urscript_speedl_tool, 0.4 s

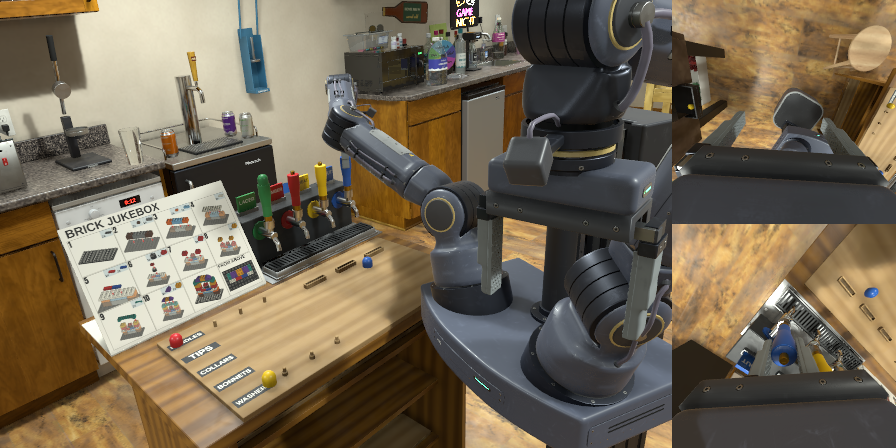R -8 440 1560, 0 100 0, 0 0 -100, 32. L 167 245 397, 0 100 0, -73 0 69, 110. Base. Camera 674, -3 38 93, 100 8 0

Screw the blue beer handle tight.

speedl(in_tool([-0.001, 0.000, 0.000, 0.00, 0.00, 2.01]), a=5) # right
rq_move(200) # right
speedl(in_tool([0.000, 0.000, 0.000, 0.00, 0.00, 0.00]), a=5) # left
rq_move(0) # left
set_base([0.000, 0.000, 0.000])
